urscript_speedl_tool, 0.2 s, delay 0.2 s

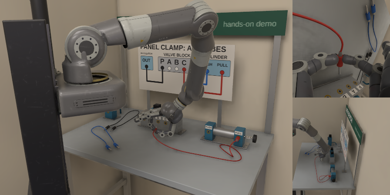R 24 524 1219, -65 75 12, -73 -66 18, 6, tips 0 -18 157, 30 100 175, 0 11 159, -30 100 175. Base. Camera 577, -1 28 96, 100 3 0

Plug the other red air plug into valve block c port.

speedl(in_tool([-0.087, -0.006, 0.001, -0.23, -0.44, 0.38]), a=5)
rq_move(255)
set_thumb([0.000, 0.000, 0.000])
set_index([0.000, 0.000, 0.000])
set_middle([0.000, 0.000, 0.000])
set_ring([0.000, 0.000, 0.000])
set_base([0.000, 0.000, 0.00])
